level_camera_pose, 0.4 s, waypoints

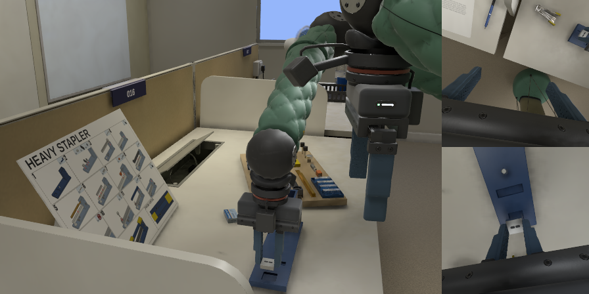R 88 442 711, 0 100 0, 95 0 -30, 25. L 165 190 454, 0 100 0, 16 0 99, 110. Camera 500, 0 30 95, 100 0 0
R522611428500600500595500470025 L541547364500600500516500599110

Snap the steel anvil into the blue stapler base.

R523615428500600500595500470015
